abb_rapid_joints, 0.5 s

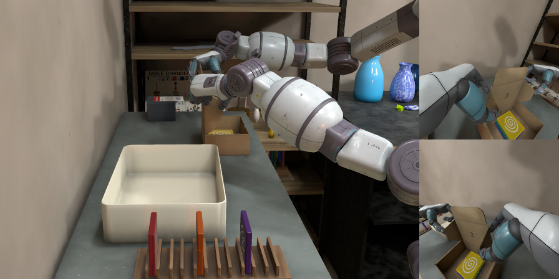R joints 61 41 -33 71 108 -63 -12, 810 -247 169, -20 71 -67, 90 41 17, 32, tips 23 21 154, 22 94 155, 8 54 93. L joints 51 25 -33 98 53 -49 40, 778 -29 169, 3 -74 -67, -98 11 -17, 32, tips 22 -21 153, 22 -94 155, 9 -54 93. Torso joints 526. Base. Camera 650 1312 504, 9 -94 -32, -100 -10 1
T_ROB_R: MoveAbsJ [60.7,41.4,-33.4,70.8,107.6,-63.1,-12.0], vmax, fine, tool0;
T_ROB_R: g_MoveTo 32.3;
T_ROB_R: Set_thumb [22.6,21.4,153.8];
T_ROB_R: Set_index [21.7,94.2,155.0];
T_ROB_R: Set_middle [8.4,54.0,92.8];
T_ROB_L: MoveAbsJ [50.5,24.7,-33.4,97.6,53.1,-49.4,40.4], vmax, fine, tool0;
T_ROB_L: g_MoveTo 32.3;
T_ROB_L: Set_thumb [22.4,-21.3,153.1];
T_ROB_L: Set_index [21.8,-93.7,155.0];
T_ROB_L: Set_middle [8.6,-54.2,93.3];
Set_torso [526.4];
Set_base [0.0,0.0,0.0];

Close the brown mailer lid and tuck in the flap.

T_ROB_R: MoveAbsJ [60.6,40.6,-35.2,73.6,106.5,-60.1,-9.3], vmax, fine, tool0;
T_ROB_R: g_MoveTo 2.6;
T_ROB_R: Set_thumb [22.5,40.5,150.0];
T_ROB_R: Set_index [24.2,75.1,151.2];
T_ROB_R: Set_middle [8.4,53.9,87.7];
T_ROB_L: MoveAbsJ [51.8,21.2,-34.7,95.5,49.8,-49.4,41.9], vmax, fine, tool0;
T_ROB_L: g_MoveTo 0.0;
T_ROB_L: Set_thumb [22.5,-43.1,150.0];
T_ROB_L: Set_index [24.1,-71.5,150.7];
T_ROB_L: Set_middle [8.6,-54.0,87.5];
Set_base [0.0,0.1,0.0];
